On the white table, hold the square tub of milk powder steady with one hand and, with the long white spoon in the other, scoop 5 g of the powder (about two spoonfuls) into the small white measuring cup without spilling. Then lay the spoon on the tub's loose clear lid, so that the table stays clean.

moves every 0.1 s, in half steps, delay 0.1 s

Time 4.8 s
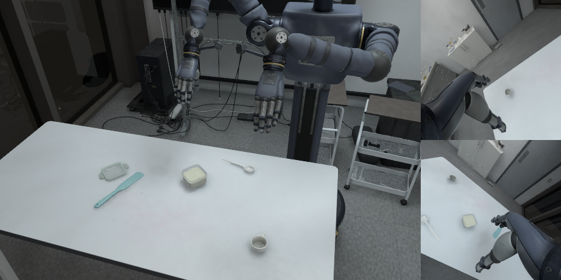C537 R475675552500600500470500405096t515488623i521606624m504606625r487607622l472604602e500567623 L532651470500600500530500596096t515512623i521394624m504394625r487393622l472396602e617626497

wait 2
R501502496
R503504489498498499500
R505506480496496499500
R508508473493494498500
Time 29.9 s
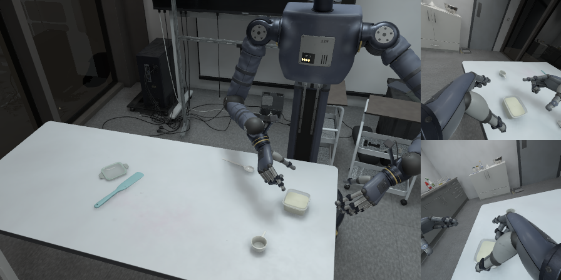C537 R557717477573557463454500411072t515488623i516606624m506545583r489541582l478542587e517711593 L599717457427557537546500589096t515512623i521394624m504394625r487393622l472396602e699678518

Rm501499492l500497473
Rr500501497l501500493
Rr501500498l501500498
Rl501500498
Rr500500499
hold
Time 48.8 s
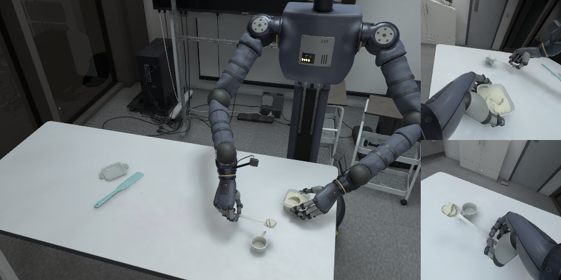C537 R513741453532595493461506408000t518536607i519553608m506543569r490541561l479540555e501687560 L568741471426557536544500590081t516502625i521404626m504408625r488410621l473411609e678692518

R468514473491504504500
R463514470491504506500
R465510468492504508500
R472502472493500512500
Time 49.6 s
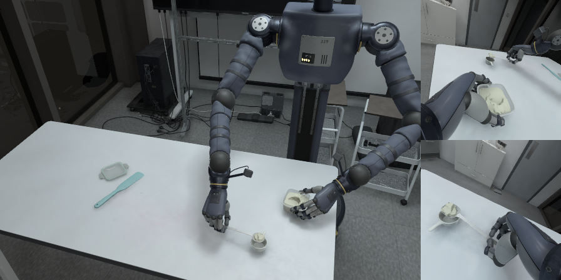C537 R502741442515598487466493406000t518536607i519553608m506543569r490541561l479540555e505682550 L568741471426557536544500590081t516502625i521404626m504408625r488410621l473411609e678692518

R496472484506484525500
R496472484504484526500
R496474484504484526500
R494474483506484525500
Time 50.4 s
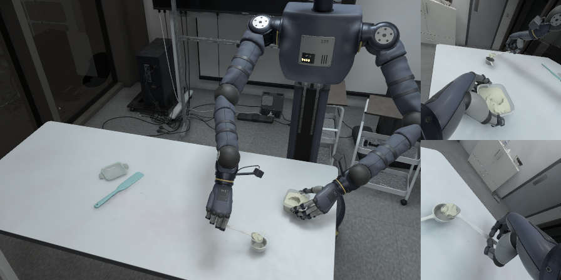C537 R499729436479598495492493401000t518536607i519553608m506543569r490541561l479540555e508672541 L568741471426557536544500590081t516502625i521404626m504408625r488410621l473411609e678692518

R507476486501484527500
R513476484501482527500
R514476484499482527500
R515476486499482529500
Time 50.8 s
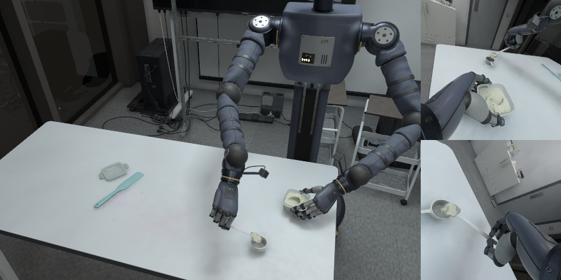C537 R500724432460591491507493400000t518536607i519553608m506543569r490541561l479540555e510670539 L568741471426557536544500590081t516502625i521404626m504408625r488410621l473411609e678692518

R515478486499484529500
R517478485497484528500
R515480486496484526500
R510484489499486521500
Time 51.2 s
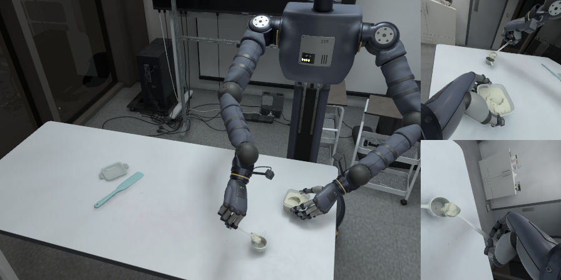C537 R503718428442580483522495402000t518536607i519553608m506543569r490541561l479540555e511669538 L568741471426557536544500590081t516502625i521404626m504408625r488410621l473411609e678692518

R508488492500490515500e501490496
hold
hold
hold
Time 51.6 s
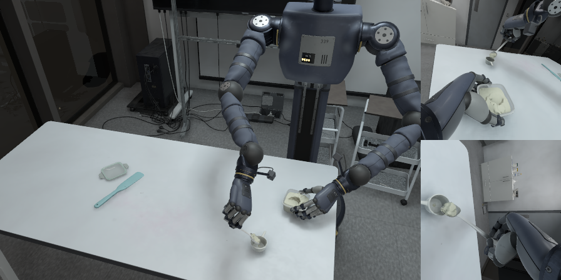C537 R504717428439577481525496403000t518536607i519553608m506543569r490541561l479540555e511668537 L568741471426557536544500590081t516502625i521404626m504408625r488410621l473411609e678692518

hold
hold
hold
R504498499499498504500
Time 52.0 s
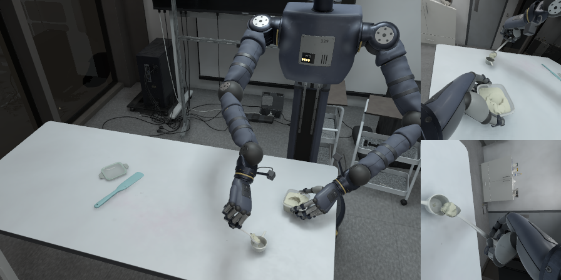C537 R504717428439577481525496403000t518536607i519553608m506543569r490541561l479540555e511668537 L568741471426557536544500590081t516502625i521404626m504408625r488410621l473411609e678692518

R512494497499494511500
R521492495500488516500
R525490494500484523500
R529488493498484525500
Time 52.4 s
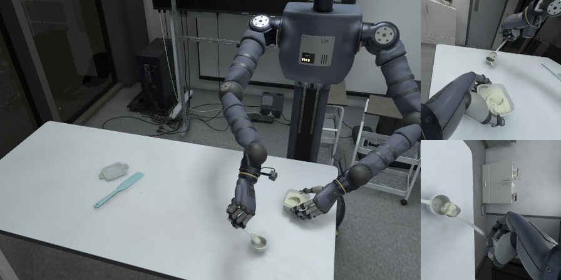C537 R507715426432569476533499405000t518536607i519553608m506543569r490541561l479540555e512668537 L568741471426557536544500590081t516502625i521404626m504408625r488410621l473411609e678692518

R529488493499484527500
R529488491499482527500
R529486491498482525500
R529488493498482525500
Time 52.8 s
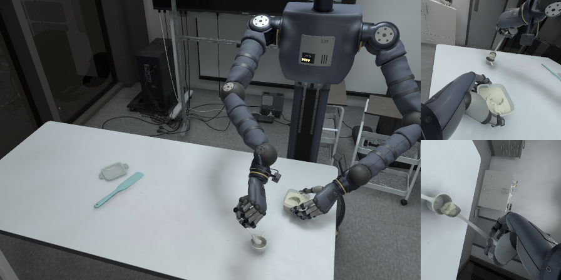C537 R513712424424555466544505410000t518536607i519553608m506543569r490541561l479540555e514668536 L568741471426557536544500590081t516502625i521404626m504408625r488410621l473411609e678692518

R527490493498482525500
R530492495498482525500
R531494498498484525500
R531498500498484525500
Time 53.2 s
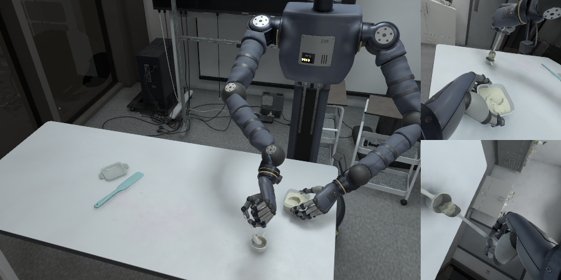C537 R519710423420539455554513417000t518536607i519553608m506543569r490541561l479540555e515668536 L568741471426557536544500590081t516502625i521404626m504408625r488410621l473411609e678692518

R531502500498482525500
R532502502500482525500
R532502502500484523500
R532500502498484523500e501496498
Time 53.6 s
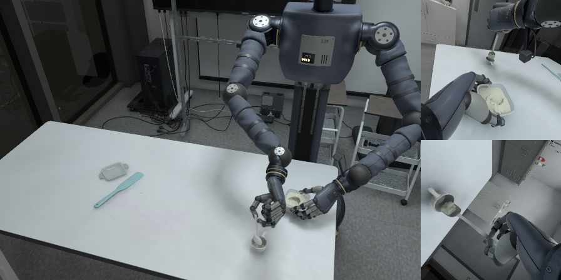C537 R526709423421524444560523424000t518536607i519553608m506543569r490541561l479540555e516669536 L568741471426557536544500590081t516502625i521404626m504408625r488410621l473411609e678692518

R532500502498482523500
R530500503498482523500
R529502507496482524500
R526504514493480522500
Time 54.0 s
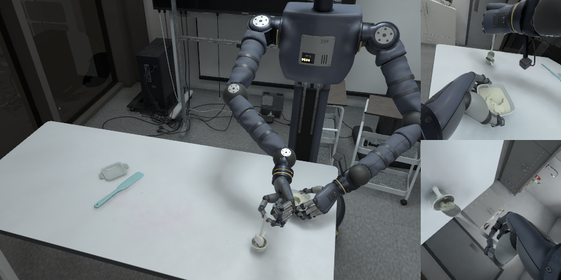C537 R533709423426509434565533432000t518536607i519553608m506543569r490541561l479540555e516669536 L568741471426557536544500590081t516502625i521404626m504408625r488410621l473411609e678692518

R520506520488480519500
R518506522486478518500
R519508526486476518500
R517506527486476518500
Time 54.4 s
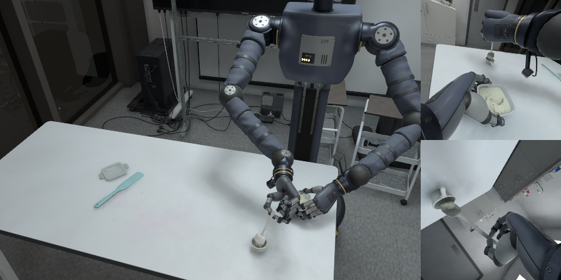C537 R538710427438492422571536439000t518535607i519554608m506543569r490541561l479540555e511673540 L568741471426557536544500590081t516502625i521404626m504408625r488410621l473411609e678692518

R519508526486478518500
R517508525486478518500
R516506523487478516500
R513506517491484513500t500504498
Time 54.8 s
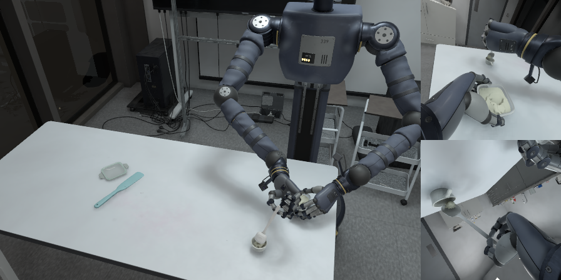C537 R542711432453477415575540448000t518535607i519554608m506543569r490541561l479540555e506675545 L568741471426557536544500590081t516502625i521404626m504408625r488410621l473411609e678692518

R506502509494492508500
R497496497501502498500
R486490485509514487500
R477480473515526478500
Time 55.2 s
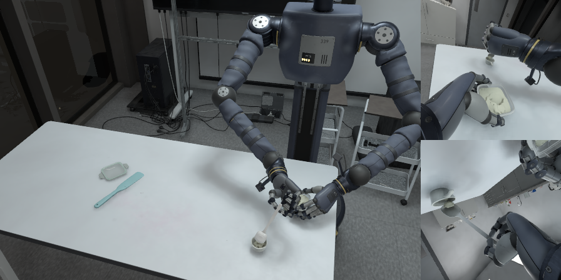C537 R542710432452478415575540448000t518536607i519554608m506543569r490541561l479540555e506675545 L568741471426557536544500590081t516502625i521404626m504408625r488410621l473411609e678692518

R470478464520534472500e521474470
R467478461521536470500e528468464
R466478463521536468500
R460484473522536464500
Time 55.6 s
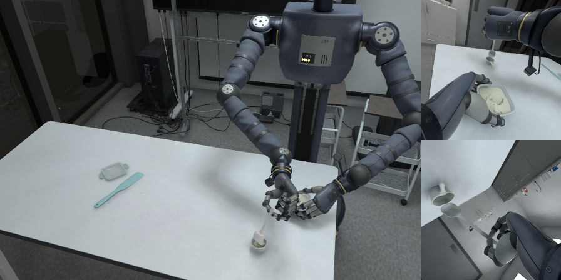C537 R534706425430503429568533434000t518536607i519554608m506543569r490541561l479540555e511669538 L568741471426557536544500590081t516502625i521404626m504408625r488410621l473411609e678692518

R455490485521536460500
R446498497518538456500
R440504509515536453500
R435508512512536451500
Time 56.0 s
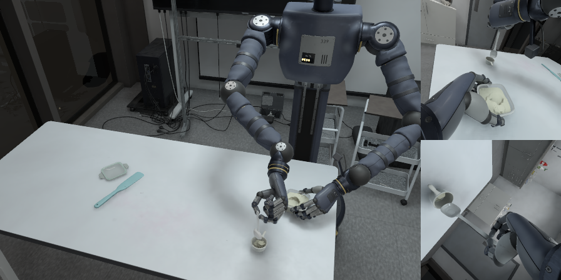C537 R522707424420536452557522421000t518536607i519554608m506543569r490541561l479540555e513666536 L568741471426557536544500590081t516502625i521404626m504408625r488410621l473411609e678692518

R431508513513538453500
R431508513513536453500
R431508513513536453500
R431510512513536453500
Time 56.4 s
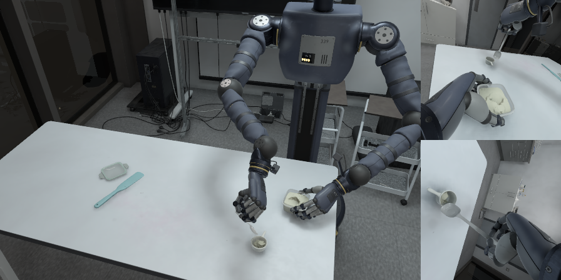C537 R508710428428566478540513409000t518536607i519554608m506543569r490541561l479540555e510664536 L568741471426557536544500590081t516502625i521404626m504408625r488410621l473411609e678692518

R437510510513534455500
R449506509510526465500
R467504508506518476500
R483502504503510489500
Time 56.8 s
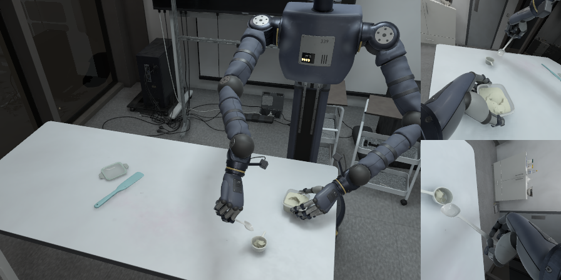C537 R497713431447584497524512404000t518536607i519554608m506543569r490541561l479540555e511660534 L568741471426557536544500590081t516502625i521404626m504408625r488410621l473411609e678692518

hold
R502500500500500500500
R502500500
hold
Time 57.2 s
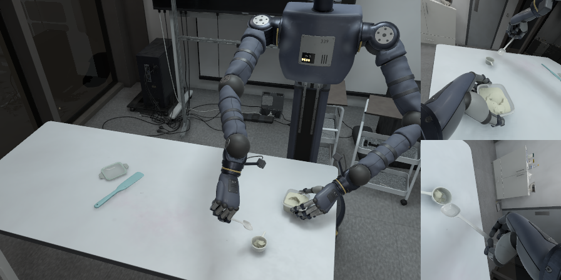C537 R497713431448585498523512403000t518536607i519554608m506543569r490541561l479540555e512660534 L568741471426557536544500590081t516502625i521404626m504408625r488410621l473411609e678692518

R502498501
R513496509500496500500
R529496517500492500500
R552492532500488500500e459516527
